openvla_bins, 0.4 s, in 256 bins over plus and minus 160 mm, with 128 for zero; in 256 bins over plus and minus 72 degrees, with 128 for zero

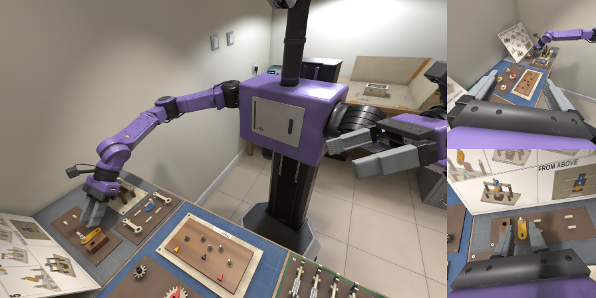R -394 208 588, -29 95 -9, -87 -23 43, 32. L 205 11 331, -92 31 22, 12 -31 94, 94. Base. Camera 537, -7 -82 -57

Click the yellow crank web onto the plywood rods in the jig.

129 133 130 130 132 128 77 128 128 128 128 128 128 255 128 128 128
